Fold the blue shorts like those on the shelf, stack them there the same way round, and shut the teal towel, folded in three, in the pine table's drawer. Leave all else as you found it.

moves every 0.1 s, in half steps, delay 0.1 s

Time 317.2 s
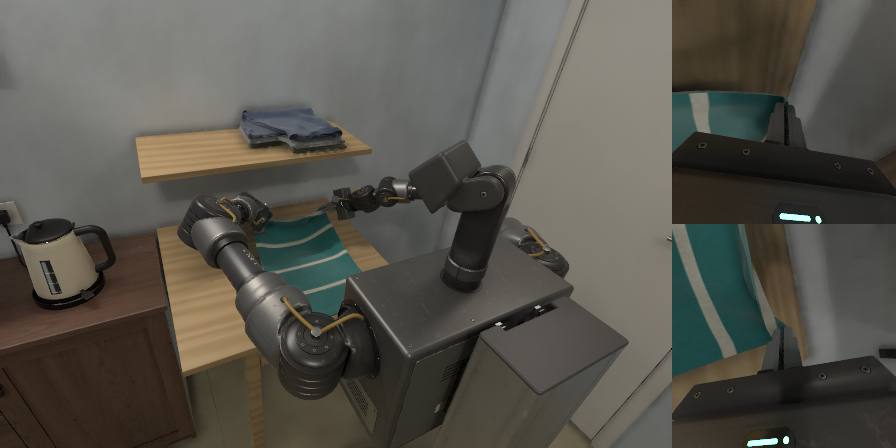C533 R501681552431552551474417550003e603625493 L440681525479556580474417550003e443615414

R488528524498500499500 L488532524
R490524518 L492526520
R494516513 L493518515500500500500
R495510509 L497512510
R498504506
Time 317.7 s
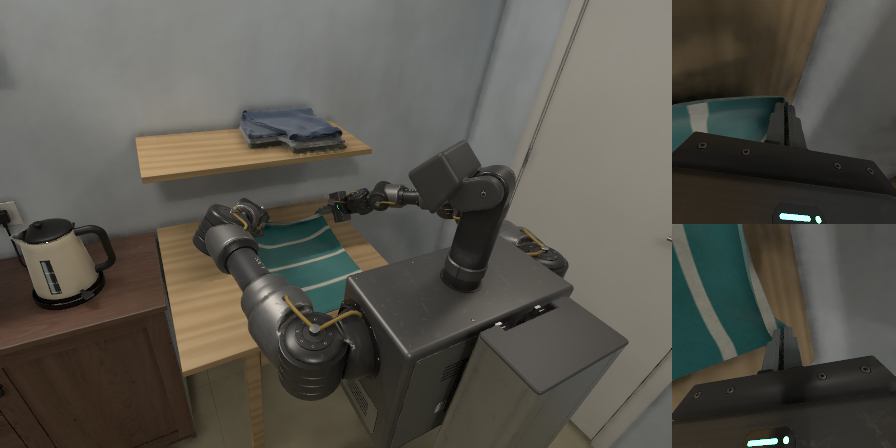C533 R498687557432553550474418551003e597629492 L438687530479557580474418551003e447622418

R499502502 L498502499500500500500
hold
L500500500
hold
hold
hold
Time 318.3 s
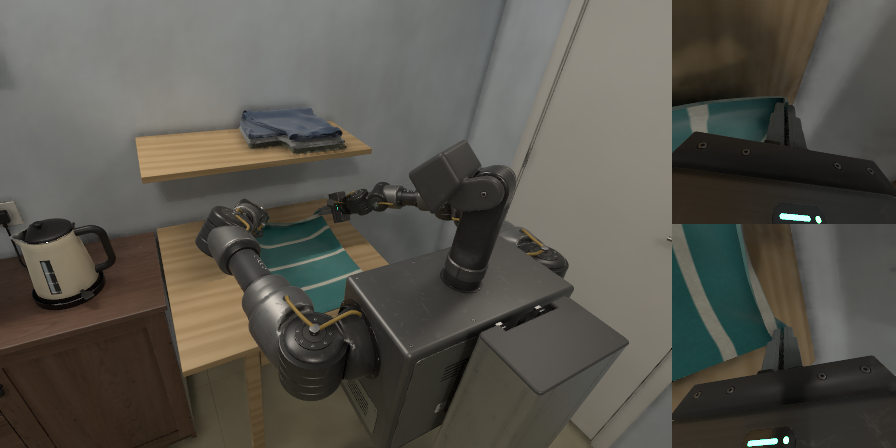C533 R498688557432553550474418551003e597630491 L437688530479557580474418551003e448622418

R501494496 L502492494
R505486491498500499500 L504482489
R509478486 L506470481498500499500
R510472480497500497500 L510462476
R512468474497500497500 L513458471498500499500
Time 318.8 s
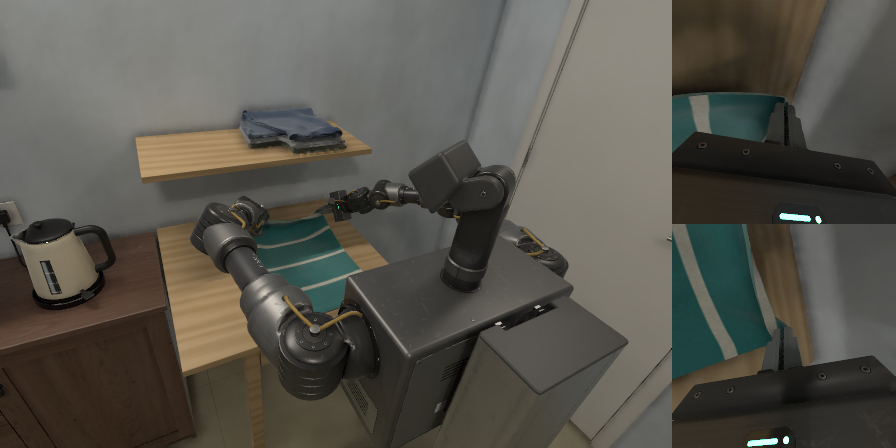C533 R500684555432554550473419552003e599627492 L439683527479558579473419552003e445617415

R513468473495500496500 L514458467498500499500
R513472471494500498500 L513462464e479454479
R513476471494500498500 L516466463498500499500
R515480471494500498500 L516472463496500499500
R516484469493500496500 L516478463
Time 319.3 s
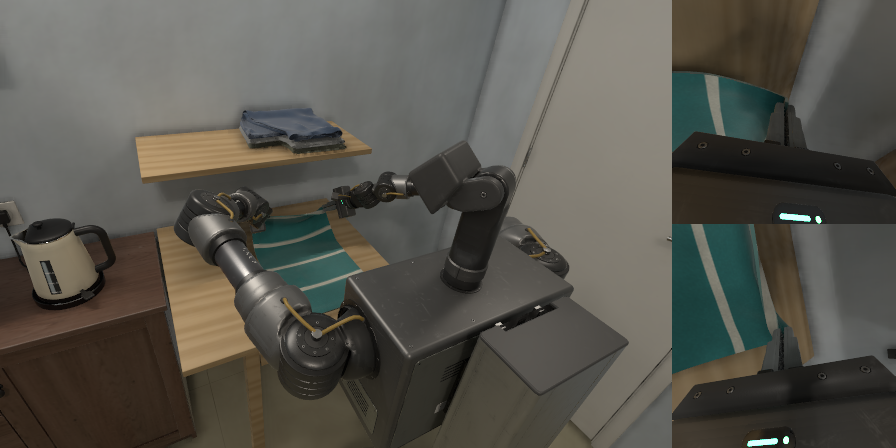C533 R503678549434558547472422555003e605620493 L442675519479559578473420553003e440607410

R516488469491500495500 L516484463496500499500
R514488469489500495500 L516486461496500499500
R514490469489500495500 L519488460497500497500
R514492467489500495500 L519488460497500497500
R516494467489500495500 L519492460496500499500e492474485
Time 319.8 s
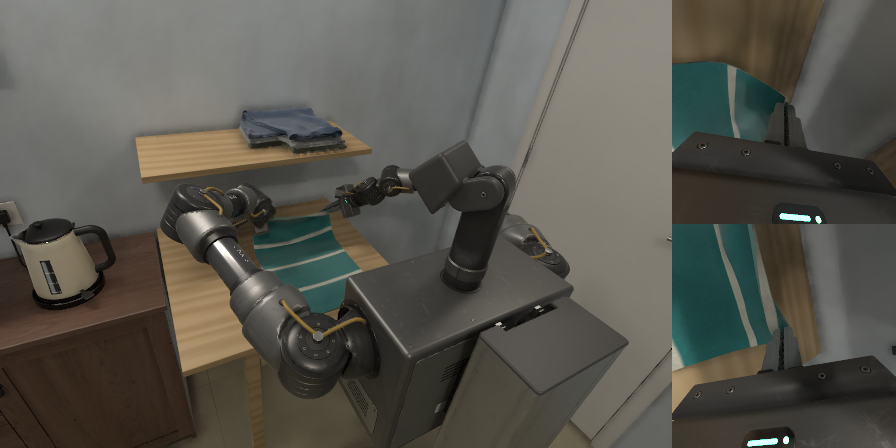C533 R507675541436564543469427561003e609615494 L447671510480561577471422555003e435602405

R514496467489500495500 L519494460494500498500e493478487
R516498467487500494500 L519498458e491482487
R517502465483500493500 L519502458497500497500
R517506465481500492500 L517506457496500499500
R516510463482500490500 L519510458496500499500
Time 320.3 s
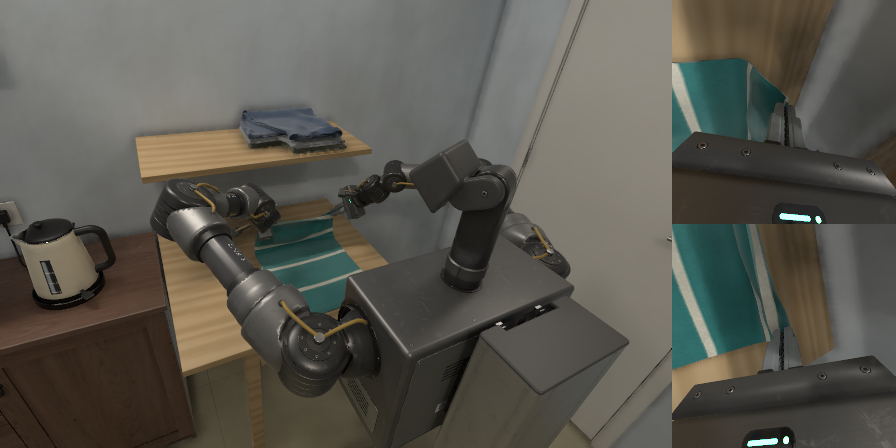C533 R511675533440572535465437569003e612612493 L452671500481564575470424558003e433598401

R518512464482500490500 L519514458496500499500
R518514464482500490500 L521516458496500499500
R517516465481500492500 L519518460494500498500
R515518465481500492500 L519520460e497496495
R517520465481500492500 L516522461497500497500
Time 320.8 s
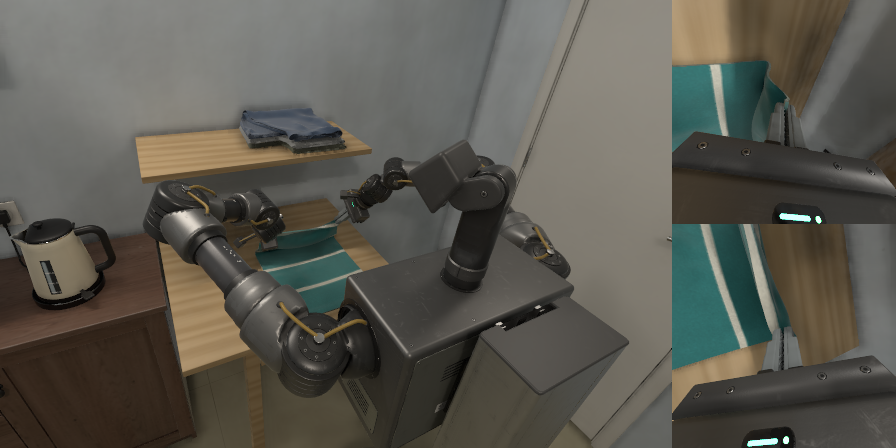C533 R515679525445580525461450577003e612610493 L456675490482566573469426560003e431598399

R516522467482500490500 L518524462497500497500
R516524469484500491500 L516528463
R514528469484500491500 L518532464496500499500
R513530471483500493500 L515536465496500499500
R513532473481500492500 L516538467496500499500
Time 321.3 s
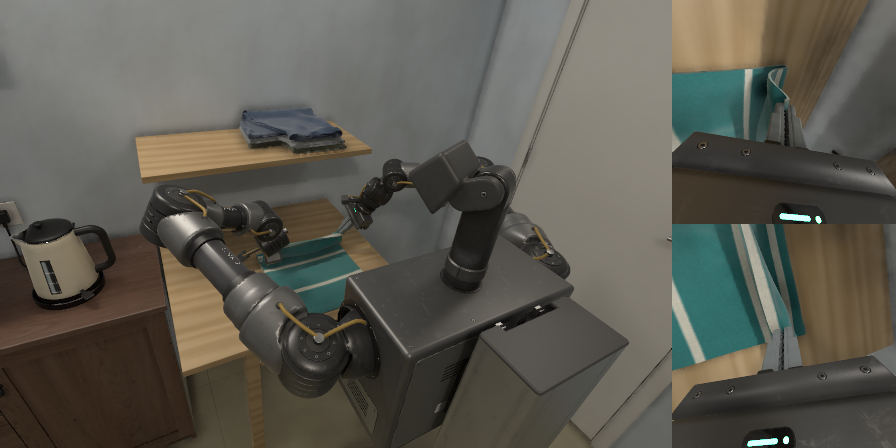C533 R519685518451586513458463583003e611611493 L461682482483568571468428562003e430601398

R512532474481500492500 L514540469496500499500e499518504
R511532478482500490500 L513538473e499518504
R510532480484500491500 L510536476e499518504
R508530481485500493500 L508536480498500499500
R507530483487500494500 L508536481
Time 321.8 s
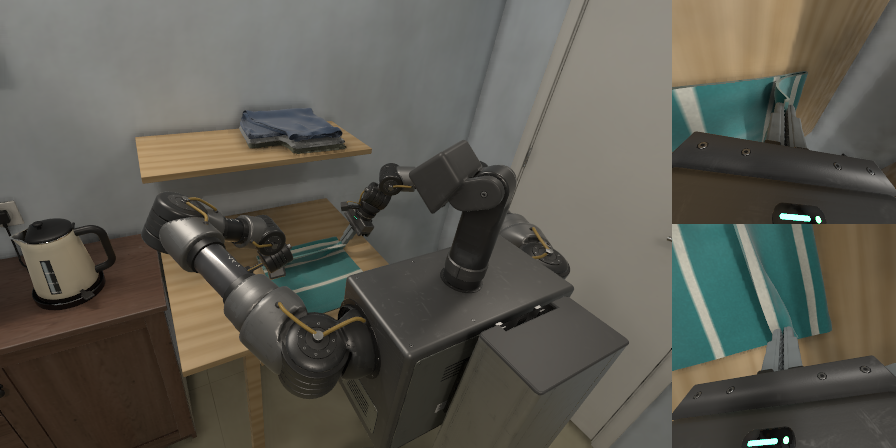C533 R522692512458591501456478587003e608614493 L464691475483570570468429563003e430606399

R506530487487500494500 L507534483
R505528489487500494500 L506532487
R505524491489500495500 L503528490
R502518494493500496500 L502524492
R501514496495500496500 L502516494
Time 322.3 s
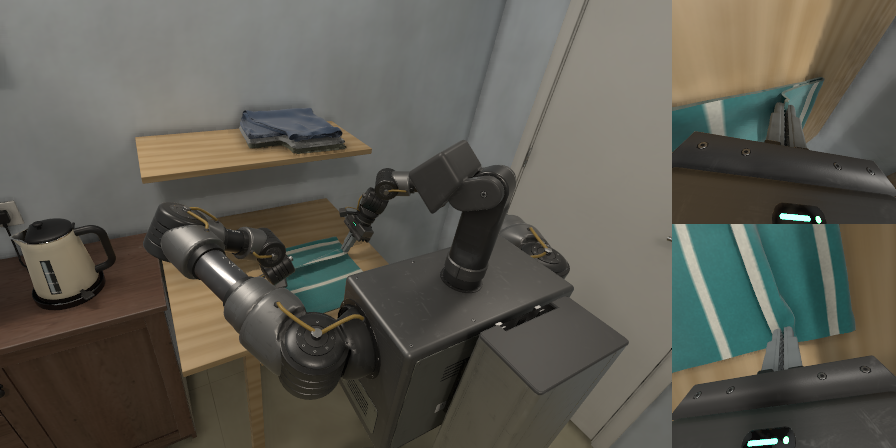C533 R523699510462592493455488588003e605618493 L465698473483570570468429563003e429612400

R501508498496500499500
hold
L500500500
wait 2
R503500497 L501500498
R506500494 L501502496
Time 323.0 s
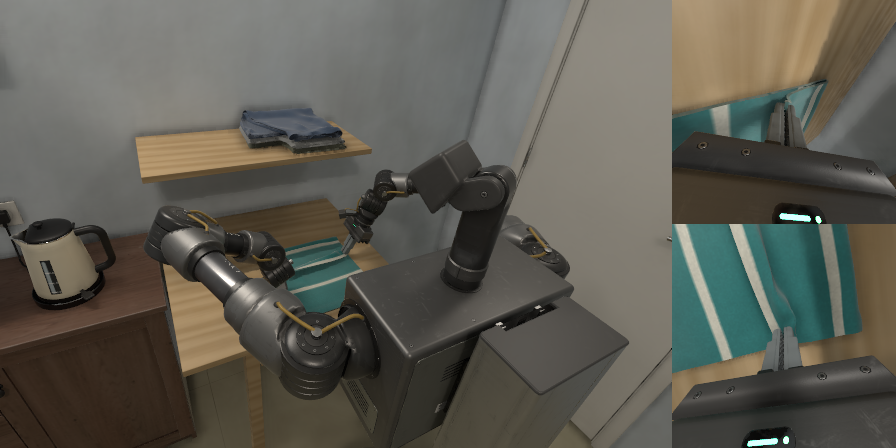C533 R523700510462592492455490589003e605618493 L465699472483570570468429563003e429613400

R507500490 L500502494
R506500487 L500502494
R505500489 L500500494
R505500489 L502502494
R505498489 L502502492
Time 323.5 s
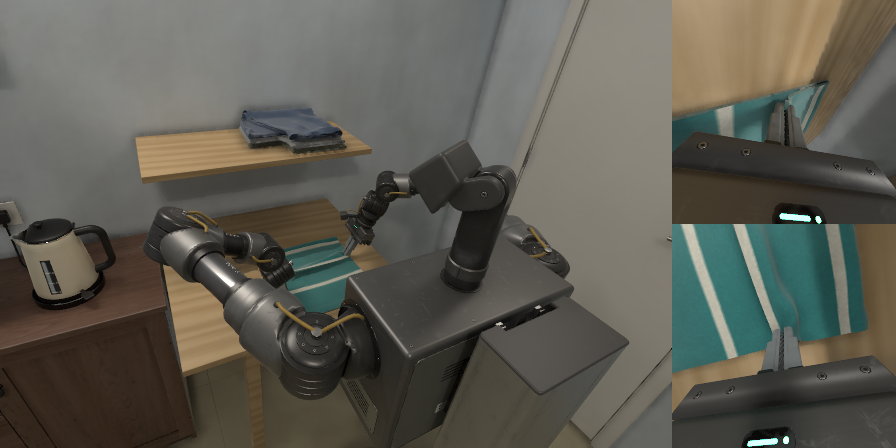C533 R524700508462592492455489589003e607618494 L465700471483570570468429563003e429613399

R505498489 L502502492
R507498490 L500502494
R507500490 L500502494
hold
hold
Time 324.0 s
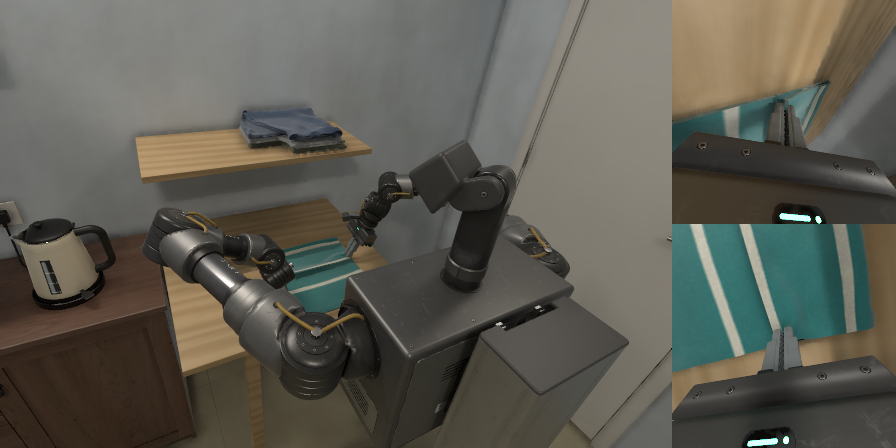C533 R526700505462592492455489589003e609618494 L466700470484570570468429563003e428613399

hold
R500500500500500500514 L499496504500500500515e503492503
R500500500500500500523 L496492507500500500523e502490501
L495488509e502488501
R501500498500500500525 L497488510500500500514e502490501
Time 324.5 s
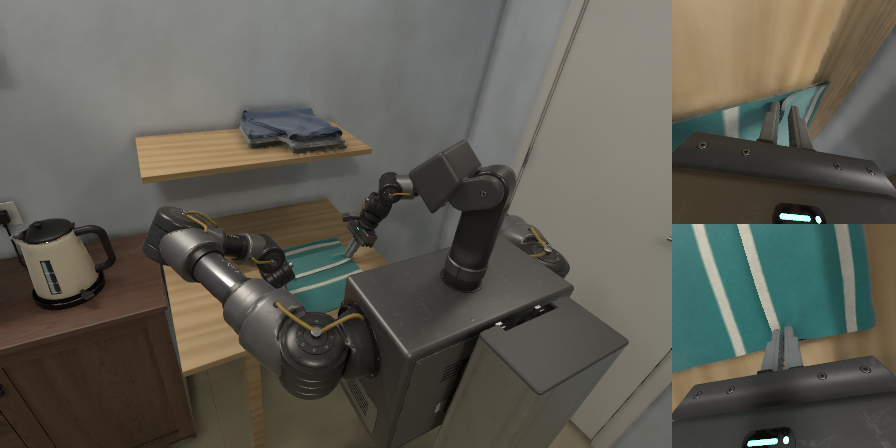C533 R526700505462592492455489589017e609619494 L465699470483570570468429563026e428612399

L497488510
L498490508
R502496501
R502490501 L501498498
R502482501 L502500492
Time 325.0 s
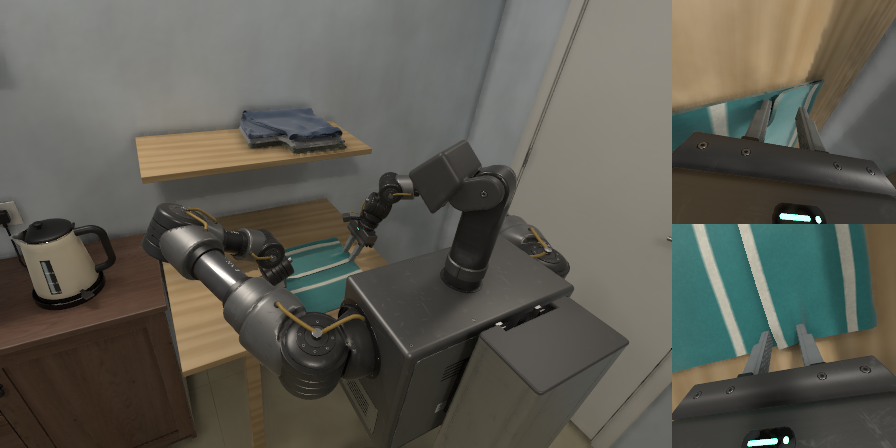C533 R526699505462592492455489589035e610618494 L464697472483570570468429563035e429611399

R504478499 L504498489
R505474497 L507498485
R506474495 L507498483
R506474495 L508498480
R508478496 L510496476
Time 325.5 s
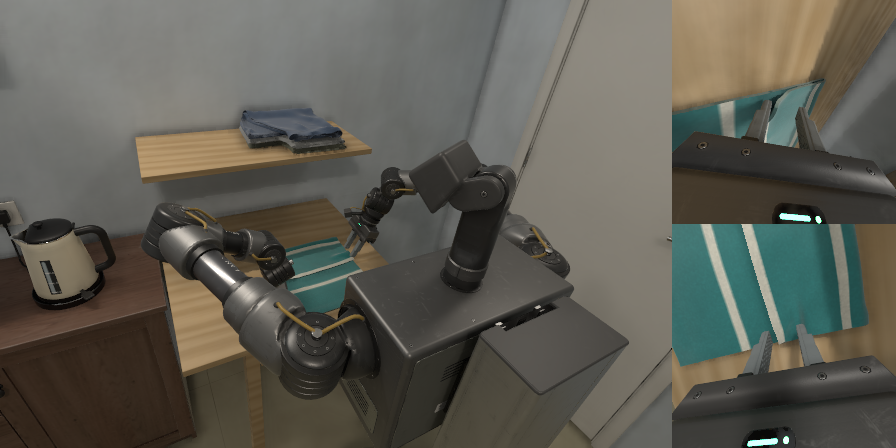C533 R527694505462592492455489589035e611615494 L466697469483570570468429563035e429610399

R509482492498498499500 L510496474497500497500
R508486488 L513494473491500495500
R510488480497498497500 L514492469484500491500
R513488471 L519488466478502489500e509456499
R519490460496498499500 L521484460475502486500
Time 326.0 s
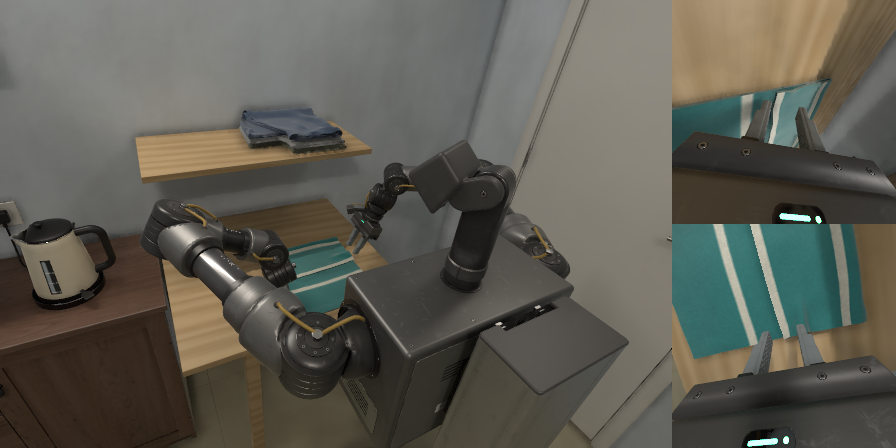C533 R529690502463592490454491588035e614612494 L469696462487575565465435567035e429605398

R524492451496498499500e530488499 L524480457473502485500
R527492446494498498500e528488498 L527478454473500485500
R526492443 L526480456475500486500
R526494443495498496500 L526482456475502486500
R525496445 L523486459475502486500
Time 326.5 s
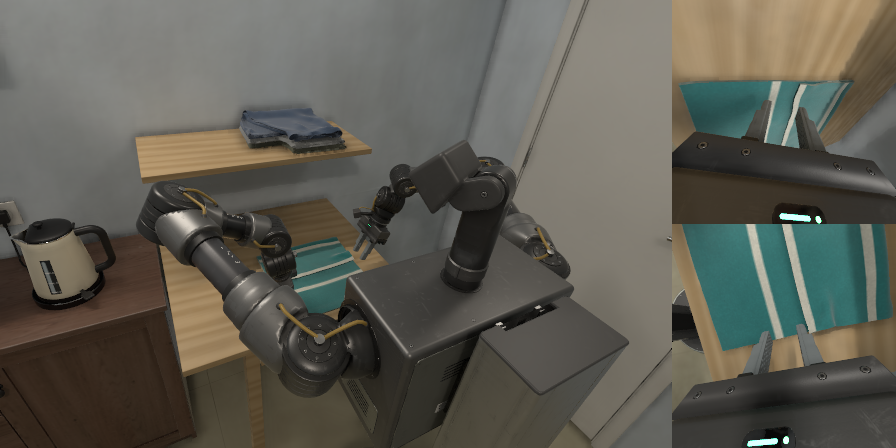C533 R535688490464593487453494588035e620611493 L475691452497587549459455579035e430596396

R522498450496498499500 L523490461475502486500
R519502453496498499500 L519498464475500486500
R517506459 L518502468477502487500
R518510464496498499500 L518508470477502487500
R517516465496498499500 L517514472477502487500
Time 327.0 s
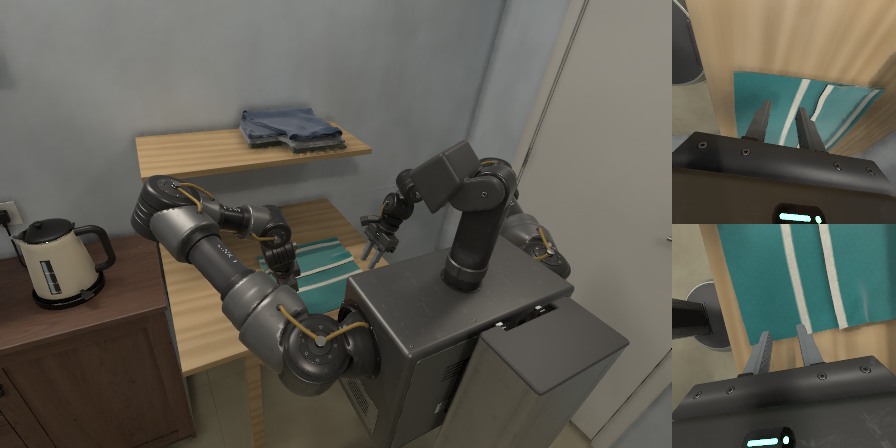C533 R541689479466593484452497588035e624611493 L480690444509595531456476586035e429594394

R515520465496498499500 L517516474477502487500
R514522467 L516518476479502487500
R513522473496498499500 L513518479483500488500
R508518480 L509518484486500491500e501510504
R507514485 L506512487489500495500
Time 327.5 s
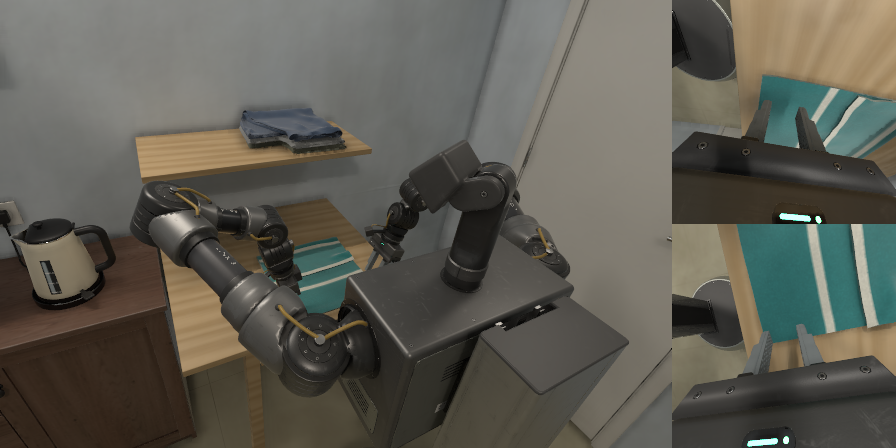C533 R544693472467593481450500587035e626615494 L484694438519597515455495589035e428597394

R505508491 L504508493
R503504497
hold
hold
hold
R500506500501500498505 L500506500501500498505
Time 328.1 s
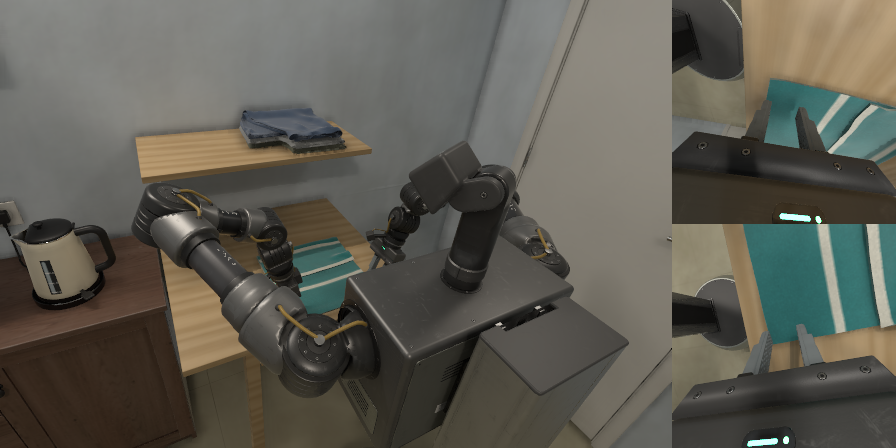C533 R545695470467593481450500587035e626616494 L485695437521597511455499589035e428598395

R500512500 L500510500
R500516500 L500516500
R500516500500500500497 L500516500498500499497
R501516498 L501516498
R501516498 L501514498
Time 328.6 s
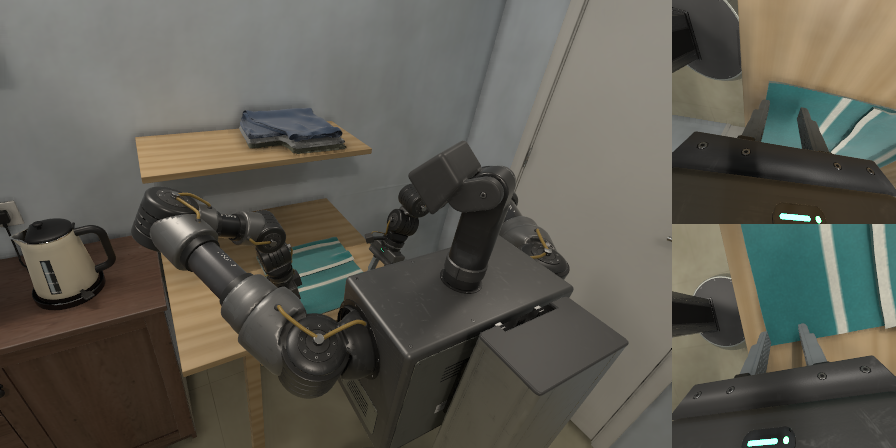C533 R545698470468593481450500587040e625618494 L485698437522597511455500589037e428601395

R501516498 L501516498
R500516500 L501516498
R500518500 L503516499
R500516500 L502514501
hold
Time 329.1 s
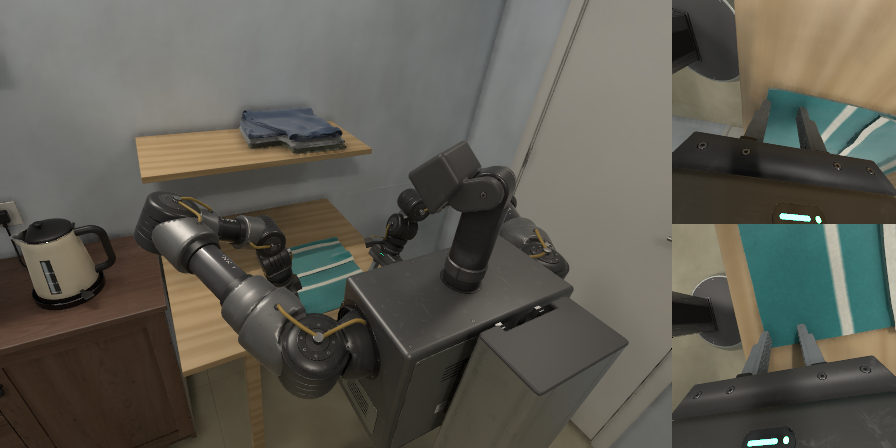C533 R545702470468593481450500587037e625621494 L485702436522597511455501589037e428604396

R500504500 L500504500
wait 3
L500500500
R501502498 L500502500
R499504497 L500504500
L502506501
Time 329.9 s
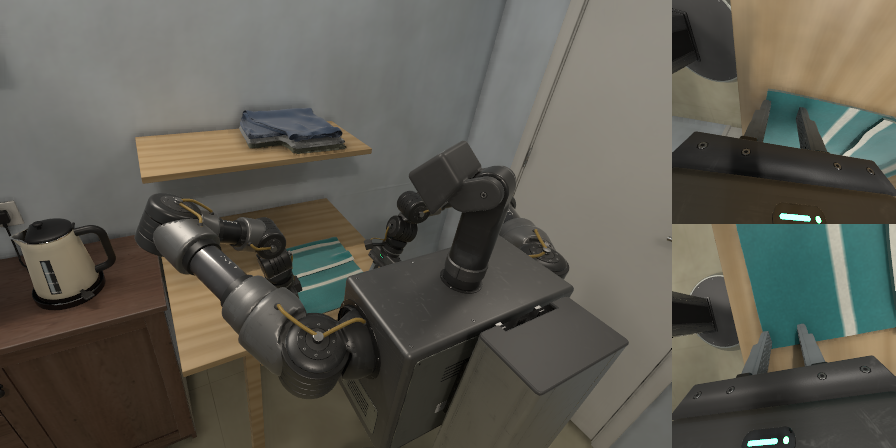C533 R545703470468593481450500587037e625622494 L485703437522597511455500589037e428604397

R498504499500502500496 L502506501500500500496
R498504499 L502506501
R498506499500500500496
hold
hold
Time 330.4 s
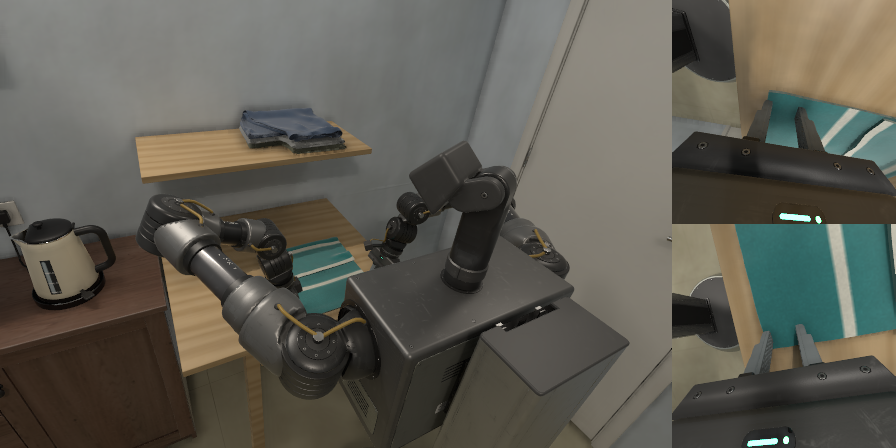C533 R545704470468593482451500587033e625622494 L485704437522597511455500589033e428605397

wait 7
R500506500
hold
R500504500
hold
hold
hold
hold
R498506499
hold
R500504500
hold
hold
R500506500
hold
hold
hold
R500504500
hold
hold
R500506500
hold
hold
hold
hold
hold
R500504500
hold
hold
R500506500
hold
hold
hold
hold
hold
hold
R500504500
hold
hold
R500506500500500500495 L501506498500502500496
hold
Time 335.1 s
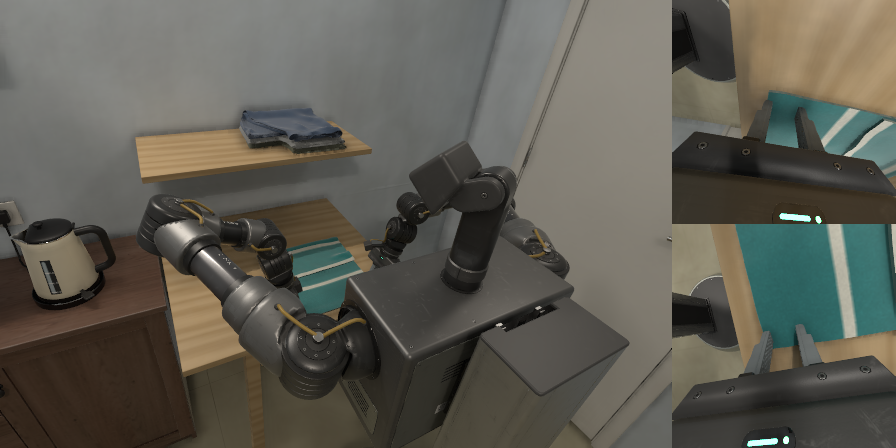C533 R545704470468593482451500587033e625622494 L485704437522597511455500589033e428605397

hold
L500504500498500499497
hold
L500506500
R500504500500500500496 L500506500498500499497
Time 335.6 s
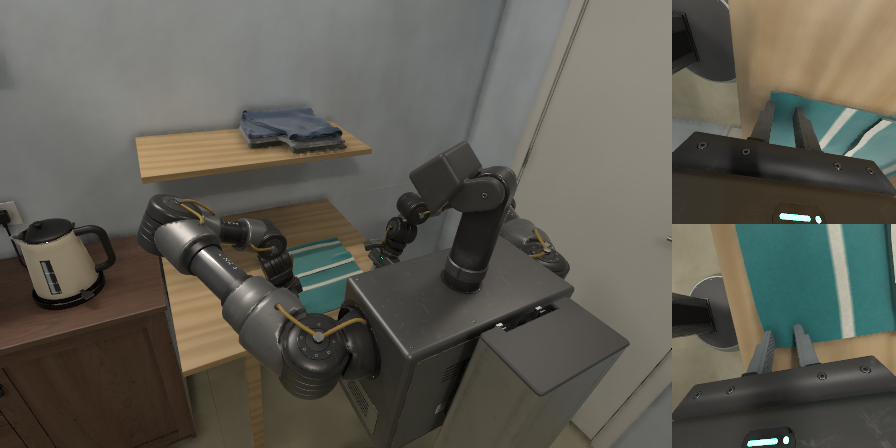C533 R544704470468593482451500587029e625622494 L485704437522597511456500590027e428605397

hold
R500506500
hold
R500506500499500497496 L501504498500500500496
hold
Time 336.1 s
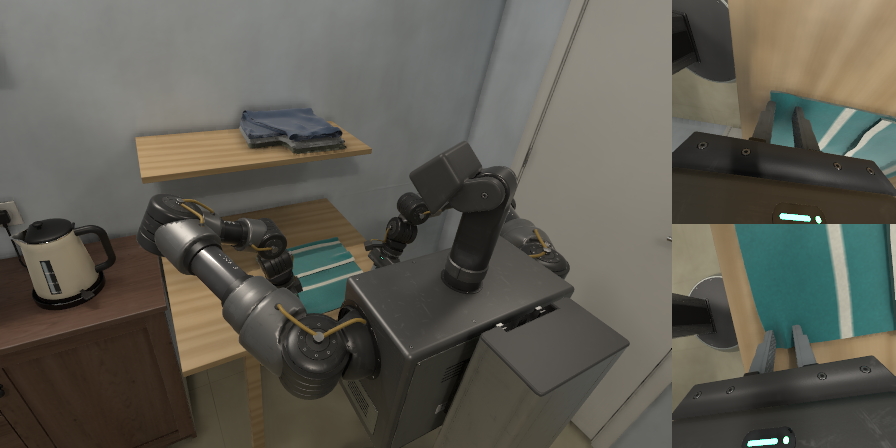C533 R544704470467593482451500587021e625622494 L485704437522597511456500590021e428605397

R500506500500500500497 L501506498
R500504500500500500500
R501504498500500500497 L500506500498498499495
R501506498
hold
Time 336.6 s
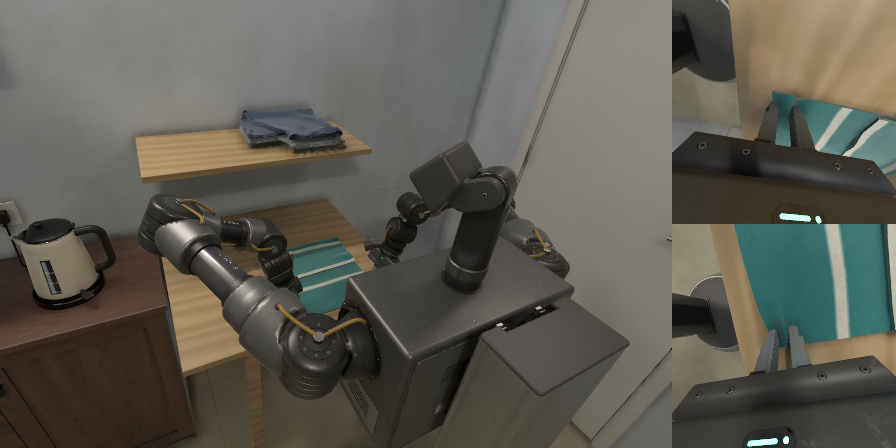C533 R544704470467593482451500587016e625622494 L485704437522597511455500589017e428605397

L499504497
R500506500498500499496 L499506497500500500495
hold
hold
L500504500
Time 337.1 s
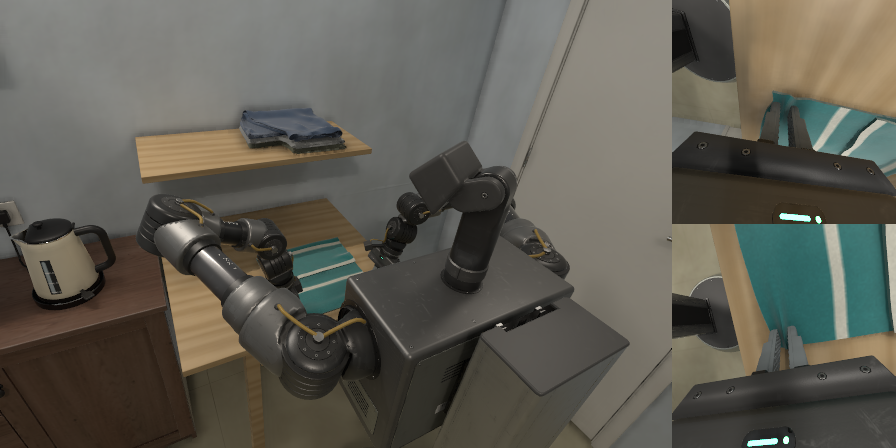C533 R544704470467593482451500587012e625622494 L485704437522597511455500589013e428605397

R500506500501500498497 L500504500498502499497
L500506500498502499497
L501506498498500499497
hold
R502504501500500500497
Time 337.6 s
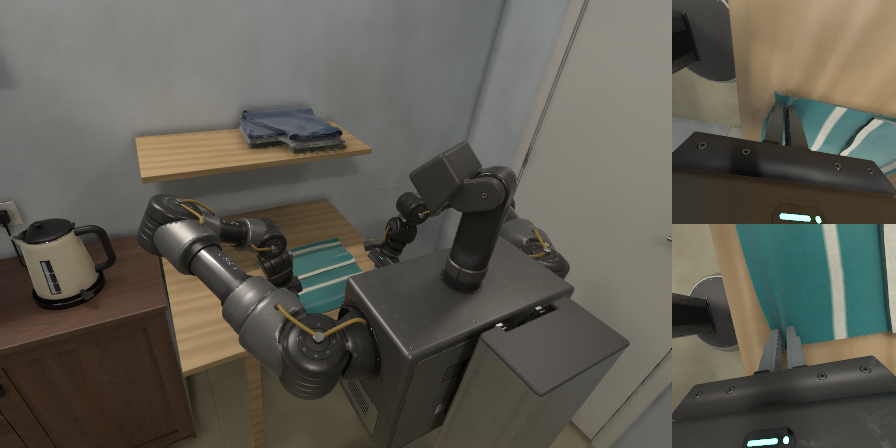C533 R544704470468593482451500587009e624622494 L485704437522597511455500589005e428605397

hold
R501506498
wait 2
R500506500498500499509
R501506498498500499490
hold
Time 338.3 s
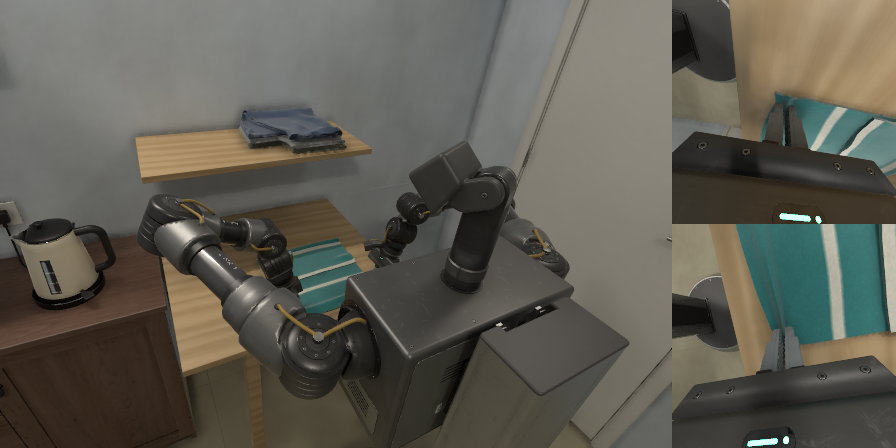C533 R544704470468593482451500587005e625622494 L485704437522597511455500589005e428605397

hold
hold
hold
L499504497
hold
L501506498
hold
hold
L500504500
hold
hold
L501506498
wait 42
R500498500500500500500 L500498500502500501500
R499490502502500501500 L498490499
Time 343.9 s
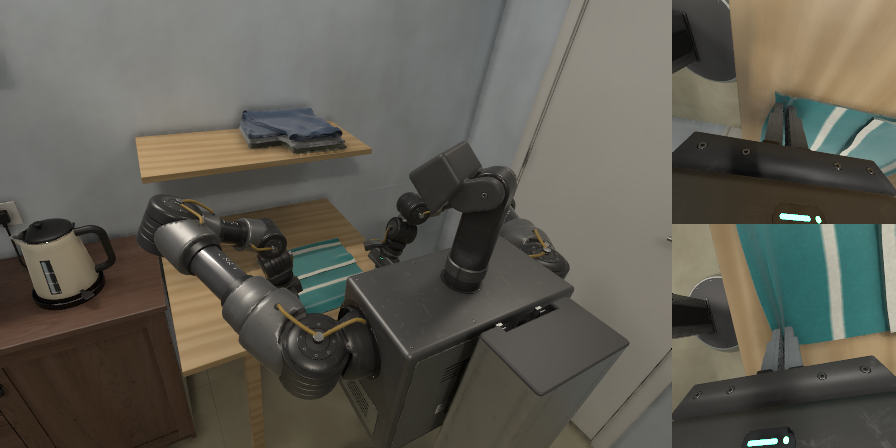C533 R544704470467593482451500587004e625622494 L485704437522597511455500589005e428605397

R499480504506500502500 L497480503506500502500
R496470505507500504500 L496470505508498502500
R496462507509500505500 L496462507509498505500
R495460511509500505500 L495460511509498505500
R491460514511500505500 L493460515511498505500
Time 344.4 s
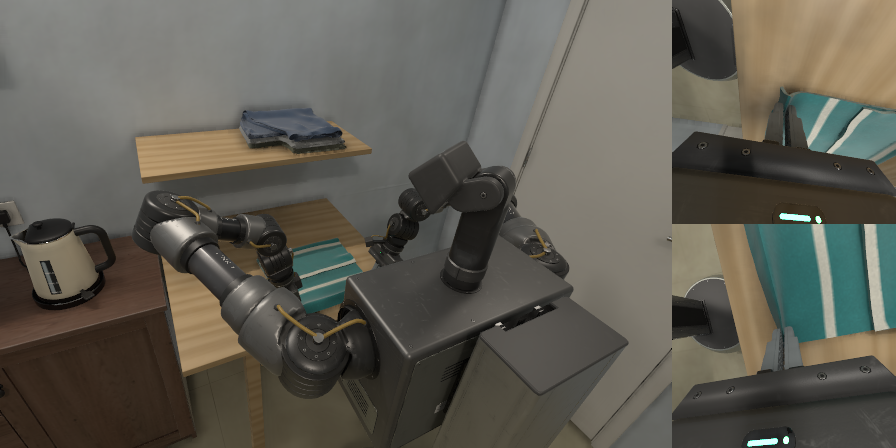C533 R544698471465593487451494587004e626618494 L484697438519597516455494589005e428600395

R491464516511502505500 L493462515511498505500
R491464516511502505500 L491464516511498505500
R490466518511500505500 L490466518511498505500
R489466522513500506500 L490468520513498506500e504472493
R488468524515500507500 L488468524515500507500
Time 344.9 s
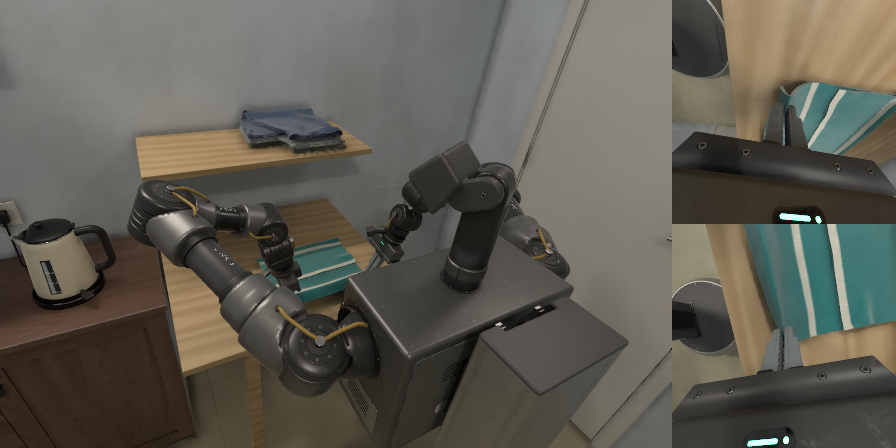C533 R541689475461592495452485586004e627613493 L482689442515596525454484587005e428594392

R485468527515500507500 L487468527514500509500
R485470529514500509500 L485470529514500509500
R484472533514500509500 L484472533515500507500
R486476533514500509500 L484476533515500507500
R484482533515500507500 L484482533515500507500
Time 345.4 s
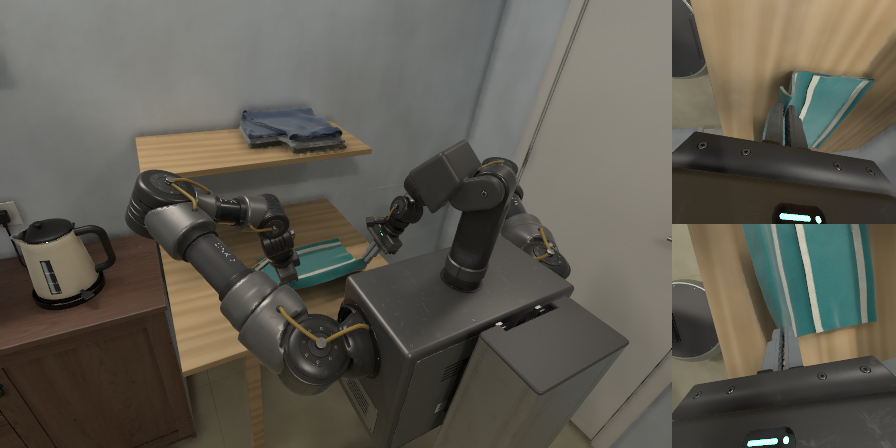C533 R538682482455589505454472584004e628610493 L479682448509593536455472585005e429589391

R484486533517500507500 L483486535515500507500
R481488536517500507500 L482488536515500507500
R480490538516500509500e498498499 L482490538516500509500
R481492540516500509500 L481492540516500509500
R483494541516500509500 L482494538517500507500e505504506
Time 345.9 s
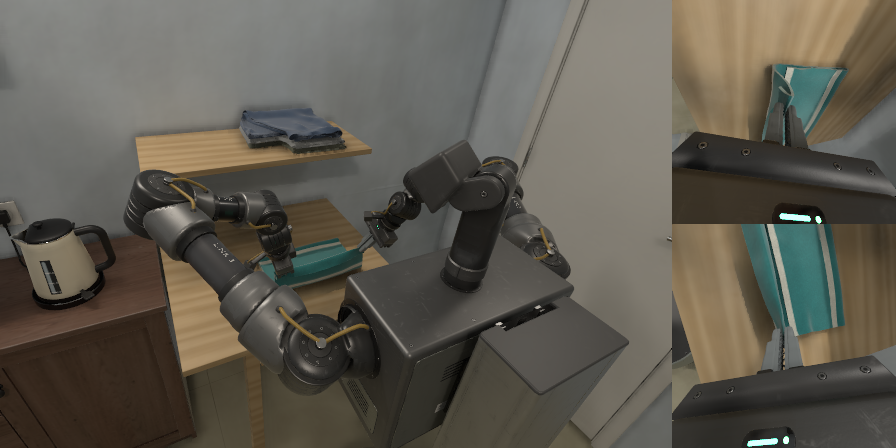C533 R533679490449585515456459580004e627609493 L474678457503588547457459581005e429590391

R483494541517500507500 L481494540517500507500
R479496540517500507500 L481496540517500507500
R480500538517500507500 L482500538515500507500
R481504540514500509500 L480504538515500507500
R482508538514500509500 L480508538514500509500
